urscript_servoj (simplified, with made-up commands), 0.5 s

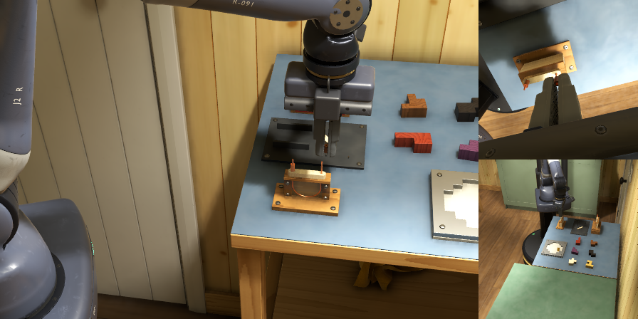R joints -4 30 79 0 71 115, 525 34 105, 0 1 -100, 93 -36 0, 5. Torso joints 444. Camera 288 -669 716, 12 75 -65, 98 -19 -4
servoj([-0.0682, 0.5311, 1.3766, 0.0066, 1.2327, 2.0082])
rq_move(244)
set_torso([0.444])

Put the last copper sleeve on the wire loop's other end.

servoj([-0.0500, 0.5126, 1.4068, 0.0037, 1.2228, 1.9908])
rq_move(254)
